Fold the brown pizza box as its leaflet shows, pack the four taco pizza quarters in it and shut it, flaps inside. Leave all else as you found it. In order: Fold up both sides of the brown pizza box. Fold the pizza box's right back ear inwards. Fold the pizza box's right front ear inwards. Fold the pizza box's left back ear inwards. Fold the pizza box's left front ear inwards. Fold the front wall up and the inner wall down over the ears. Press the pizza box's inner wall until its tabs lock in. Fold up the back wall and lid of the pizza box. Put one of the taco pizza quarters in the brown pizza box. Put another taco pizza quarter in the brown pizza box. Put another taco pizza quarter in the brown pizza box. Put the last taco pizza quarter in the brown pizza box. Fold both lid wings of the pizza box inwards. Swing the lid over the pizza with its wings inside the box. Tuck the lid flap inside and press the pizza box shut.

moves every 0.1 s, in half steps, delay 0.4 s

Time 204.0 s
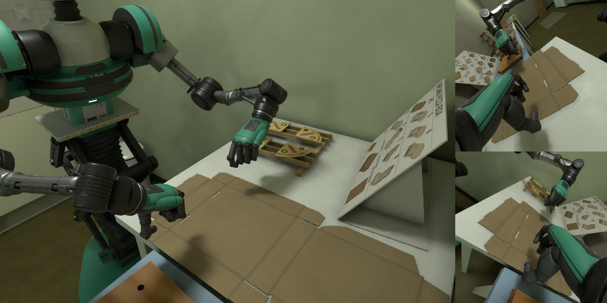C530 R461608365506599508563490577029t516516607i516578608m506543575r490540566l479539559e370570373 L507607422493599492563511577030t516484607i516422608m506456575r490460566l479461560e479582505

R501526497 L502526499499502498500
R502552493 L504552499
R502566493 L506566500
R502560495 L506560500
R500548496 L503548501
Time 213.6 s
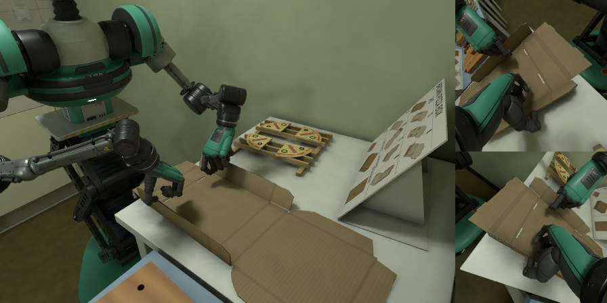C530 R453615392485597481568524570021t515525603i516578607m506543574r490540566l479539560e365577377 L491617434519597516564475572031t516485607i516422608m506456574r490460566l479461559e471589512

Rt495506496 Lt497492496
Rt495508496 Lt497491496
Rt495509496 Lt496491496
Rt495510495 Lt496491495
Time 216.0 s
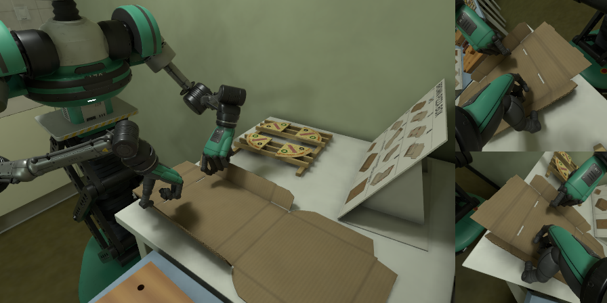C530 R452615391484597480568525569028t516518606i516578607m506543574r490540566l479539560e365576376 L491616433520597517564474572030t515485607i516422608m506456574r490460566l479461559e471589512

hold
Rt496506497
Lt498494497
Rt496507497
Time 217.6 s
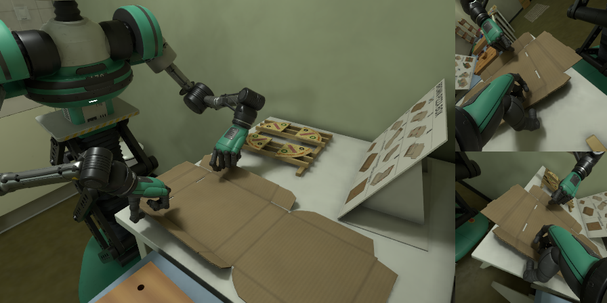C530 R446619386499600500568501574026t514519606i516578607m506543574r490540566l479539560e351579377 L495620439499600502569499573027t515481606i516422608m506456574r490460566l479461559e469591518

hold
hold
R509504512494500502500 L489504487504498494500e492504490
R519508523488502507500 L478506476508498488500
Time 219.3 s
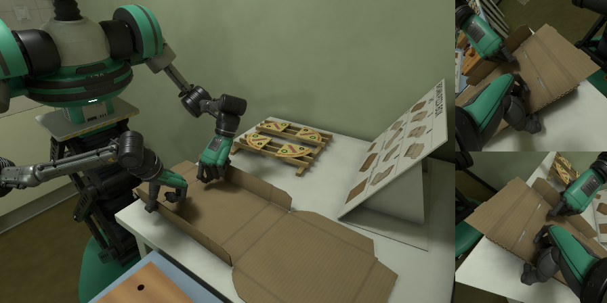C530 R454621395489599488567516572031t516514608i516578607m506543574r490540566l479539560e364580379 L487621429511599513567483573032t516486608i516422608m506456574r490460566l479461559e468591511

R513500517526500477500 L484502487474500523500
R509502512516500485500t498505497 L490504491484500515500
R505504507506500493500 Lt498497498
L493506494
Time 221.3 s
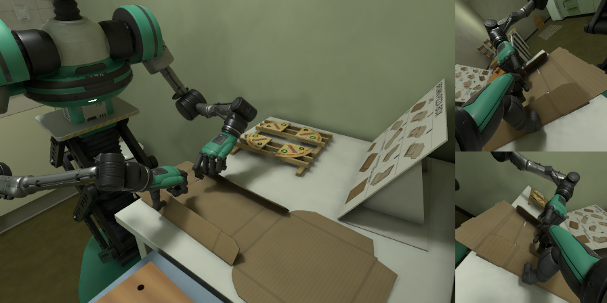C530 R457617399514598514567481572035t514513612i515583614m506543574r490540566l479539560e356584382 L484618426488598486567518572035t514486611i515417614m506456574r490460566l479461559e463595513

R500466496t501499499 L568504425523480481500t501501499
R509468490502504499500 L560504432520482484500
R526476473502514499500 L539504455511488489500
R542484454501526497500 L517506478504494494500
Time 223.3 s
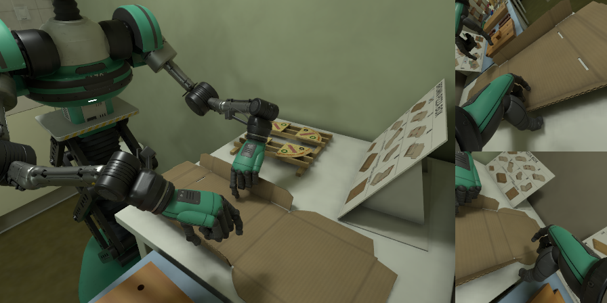C530 R491601347525597500597475499047t515504623i515590624m506543574r490540566l479539560e380571378 L507621415505600507554491584046t515495623i514412623m506456574r490460566l479461559e475584497

hold
hold
R504502499
R503502497 Li502497501
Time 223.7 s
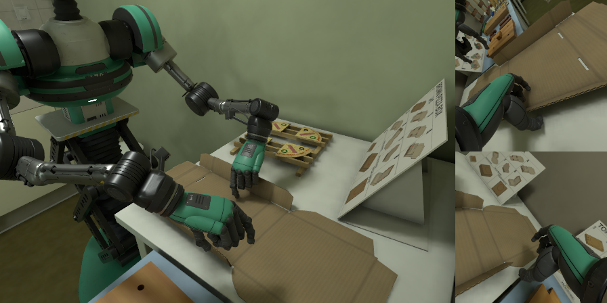C530 R494600343526596497596474492047t515504623i515590624m506543574r490540566l479539560e384569379 L507621415505600506554492584046t515495623i514412623m506456574r490460566l479461559e474584497

hold
hold
R504528499
R505556496
R505568496503500501500 Li502497501
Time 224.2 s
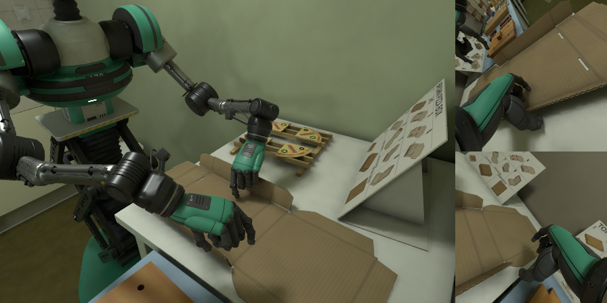C530 R494600343526596497596474492047t515504623i515590624m506543574r490540566l479539560e384569379 L507621415505600506554492584046t515495623i515412624m506456574r490460566l479461559e474584497

R507560497 Li502496501
R523538517
R541514536
R548500548
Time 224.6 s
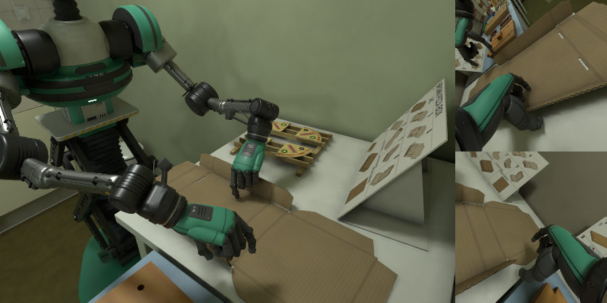C530 R495608343526597498596474492047t515504623i515590624m506543574r490540566l479539560e385570380 L507621415505600506554492584046t515495623i515412624m506456574r490460566l479461559e475584497

R543498550 Li502495500
R527500554t497500500 L499520503
R507502557 Li502495499
R485502555
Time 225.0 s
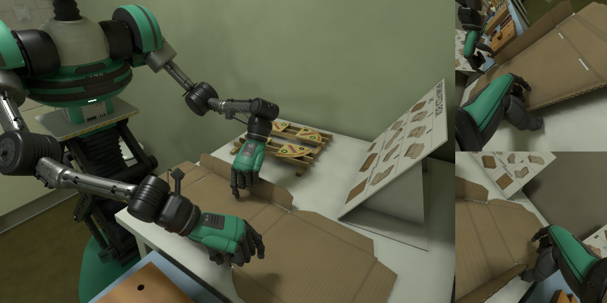C530 R501614348526597499596474491047t515504623i515590624m506543574r490540566l479539560e390571384 L508621415505600506554492584046t515495623i515412625m506456574r490460566l479461559e475584497

R464502546e446538493
R452502531t502500501e439534487 Li501496500
R446502516e440528489
R448504498t502499500
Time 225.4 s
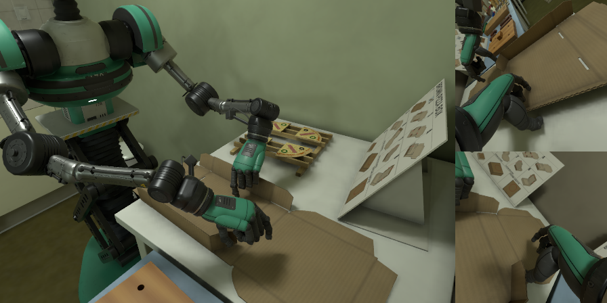C530 R505614360526597498596474492047t511505623i515590624m506543574r490540566l479539560e391573388 L508621415505600506554492584046t515495623i516411624m506456574r490460566l479461559e475584497

R455502483t502499500
R473502485t501499499 Li501496501
R493498494t501499499
R515484511t499498499
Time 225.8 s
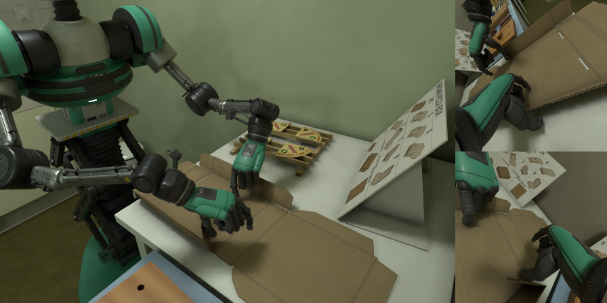C530 R494614366526597498596474492046t512505624i515590624m506543574r490540566l479539560e379580386 L508621415505600506554492584047t515495623i515411623m506456574r490460566l479461559e475584497

R527464526t498498500
R511442534t500498500
R479436536501498502500t501500500 Li501495500
R445456536501492502500 Li500496500
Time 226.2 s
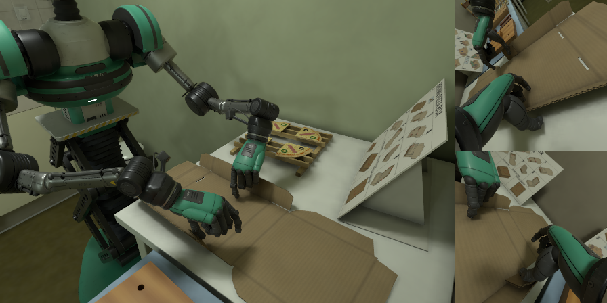C530 R489613364526597498596474491046t515506623i515590624m506543574r490540566l479539560e373582384 L508621415505600506554492584046t515495623i515411624m506456574r490460566l479461559e475584497

R421482539501488504500
R409496541500486506500
R407500544502484506500
R407502544502484506500
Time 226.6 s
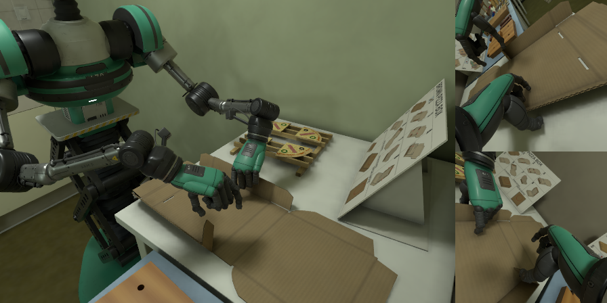C530 R489601372526597498596474493047t514504623i515590624m506543574r490540566l479539560e374581384 L508621416505600506554492584047t515495623i515411624m506456574r490460566l479461559e475584497

R407502544502484506500
R407502544502484506500
R407502544502484506500
R409502541500484506500
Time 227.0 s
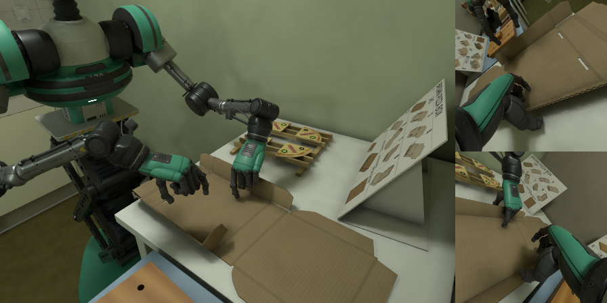C530 R469600381523597500597477503047t515505623i515590624m506543574r490540566l479539560e358583381 L508621415505600506554492584046t515495623i515411624m506456574r490460566l479461559e475584497

R416508538500486504500 Li501495501
R442530526501490504500
R471552513503494503500
R491568504
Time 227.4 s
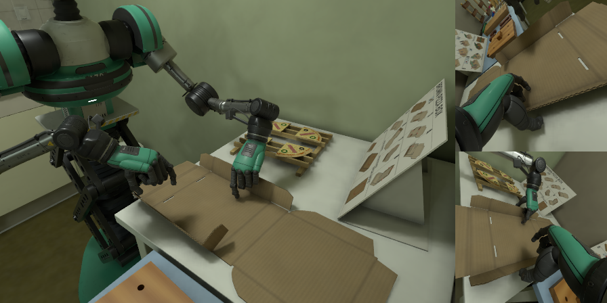C530 R449600391519598503597480514047t515505623i515590624m506543574r490540566l479539560e339581380 L508621415505600506554492584046t515495623i515411624m506456574r490460566l479461559e475584497

R501568504
R518544519
R533516537 Li501495499
R540500545498500501500 Li501494499
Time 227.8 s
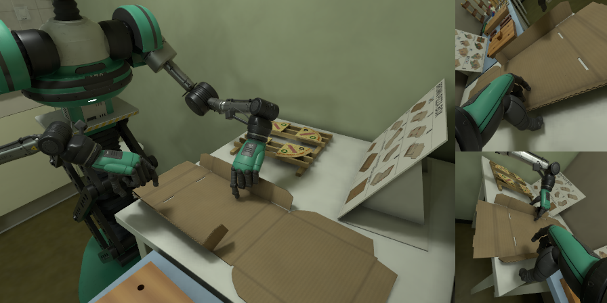C530 R438607397517598504596482520047t515505623i515590624m506543574r490540566l479539560e325577381 L508621416505600506554492584046t515495623i515411624m506456574r490460566l479461559e475584497

R542498544
R546498536t498500501
R549500526
R553500510
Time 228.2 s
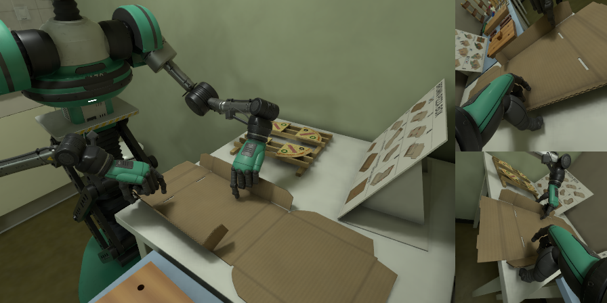C530 R442615402517598504596482520047t515505623i515590624m506543574r490540566l479539560e328582385 L508621415505600506554492584046t515495623i515411624m506456574r490460566l479461559e475584497

R555500494
R548500475t500503500
R538500458t500504500
R519500450t500504499
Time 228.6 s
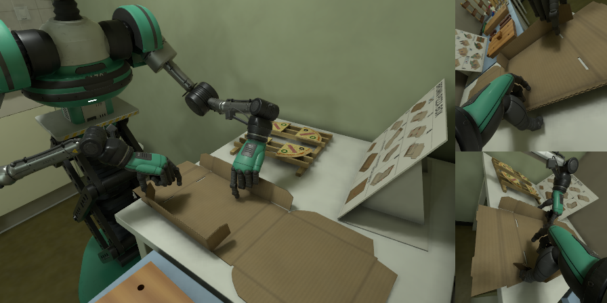C530 R452615409517599504597483520049t513502623i515590624m506543574r490540566l479539560e339589389 L508621416505600506554492584047t515495623i515411623m506456574r490460566l479461559e475584497

R504502449
R490502452t499502499
R484502457
R487502473t497500500
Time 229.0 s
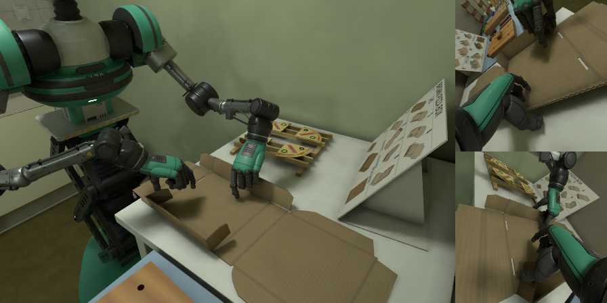C530 R461615403517599504597483520047t514504623i515590624m506543574r490540566l479539560e349589388 L508621416505600506554492584047t515495623i515410623m506456574r490460566l479461559e475584497

R497500493t496498500
R514490514 Li502497501
R527476531500498500500t497497500
R539462536
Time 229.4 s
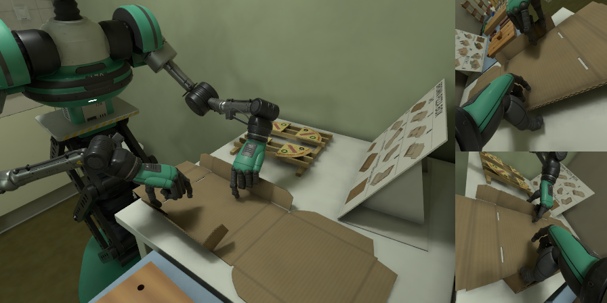C530 R459615394517598504596483520044t515508622i515590624m506543574r490540566l479539560e347587385 L508621416505600506554492584047t515495623i515410623m506456574r490460566l479461559e475584497

R543456529t503498501 Li501497501
R530472516t504499501
hold
R502500499500500500500t502500500
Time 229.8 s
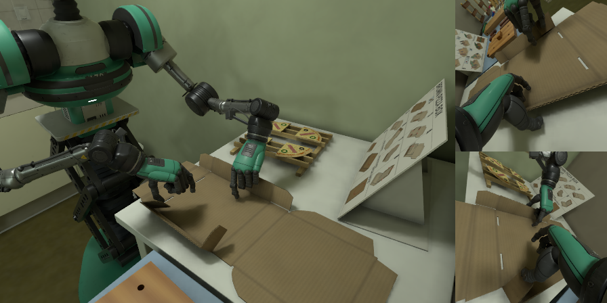C530 R462611398517598504596483520046t511505623i515590624m506543574r490540566l479539560e349587385 L508621415505600506554492584047t515495623i515410624m506456574r490460566l479461559e475584497

hold
hold
Li501497500
Rt499500500
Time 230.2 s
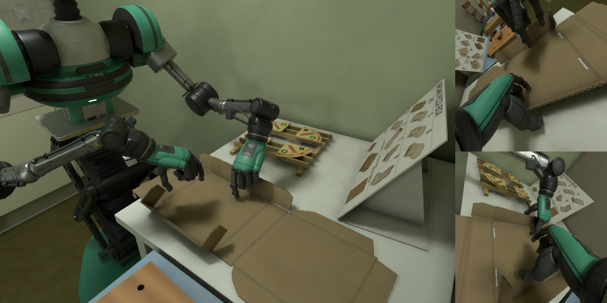C530 R467606401517598504596483520047t515504624i515590624m506543574r490540566l479539560e357587385 L508621415505600506554492584047t515495623i515411624m506456574r490460566l479461559e475584497

hold
R500502496501502502500 L501514502506498498500
R501510480499508513500 L509486495502488499500i500497499
R500520466497514525500 L520452486498478501500
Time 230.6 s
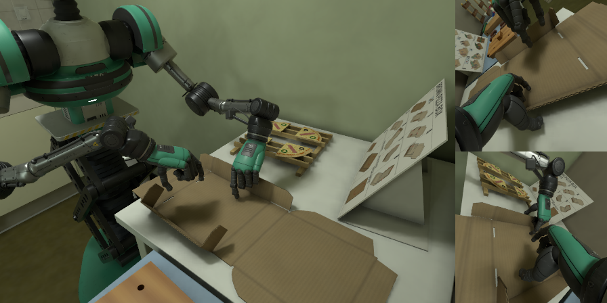C530 R467606401517598504596483520047t515504623i515590624m506543574r490540566l479539560e357587385 L508621415505600506554492584047t515495623i515410624m506456574r490460566l479461559e475584497

R500522460494518530500 L526424479493474503500i499501499
R498522462494520530500 L525422482491472504500i500502500
R498520471496518523500 L529434480489470504500i500503500
R499518479497516516500 L533454481486470503500
R502516489498516507500 L537474479484470502500
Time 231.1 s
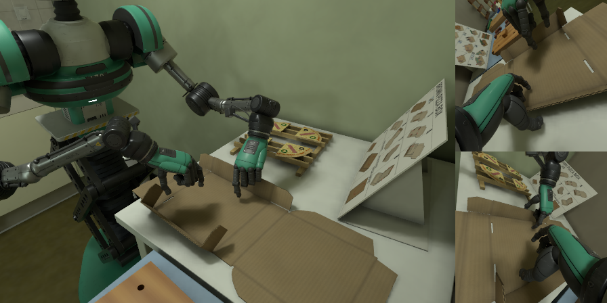C530 R467609397508600502599492515047t514504623i515590624m506543574r490540566l479539560e360586384 L510616414504600506547493588048t515495623i515408624m506456574r490460566l479461559e475583497

R506516498499516503500 L541488478484470502500
R505516502500516500500 L542494480484468502500
R505514502500514500500 L543494479481468501500
R505514502500514500500 L542496480481468501500
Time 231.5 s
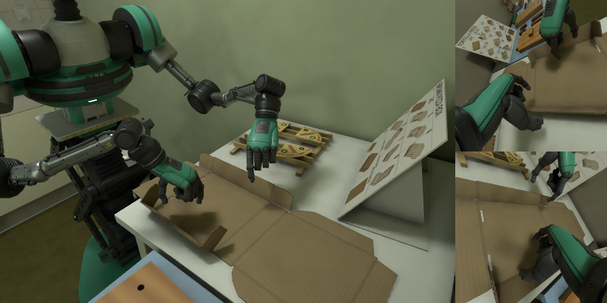C530 R466613391491600500600509501047t514504623i515590624m506543574r490540566l479539560e366584384 L516603409500600497527502596047t515495623i515411623m506456574r490460566l479461559e477581495

R503516503500514500500 L541496478483470500500
R501518502499512498500 L543498473487476499500
R501520502499508498500 L546500470491484499500
R499520503500504500500 L547504467
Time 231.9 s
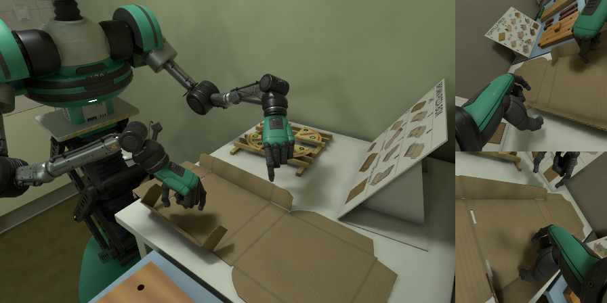C530 R467616390490599501599511490047t514504623i515590624m506543574r490540566l479539560e367585386 L525600404501599485503515599047t515495623i515411623m506456574r490460566l479461559e476582494

R497522503 L545506466
L528504477
R496522501i501501500
hold
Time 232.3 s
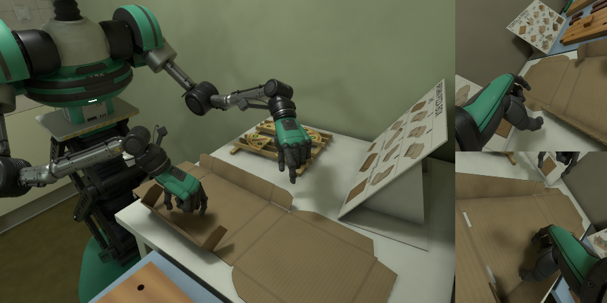C530 R467620391491600502598510481047t514504623i515589624m506543574r490540566l479539560e366587388 L535600398504597475486525596047t515495623i515411623m506456574r490460566l479461559e476581491

Ri502502500
hold
hold
Ri502502501 L504502499
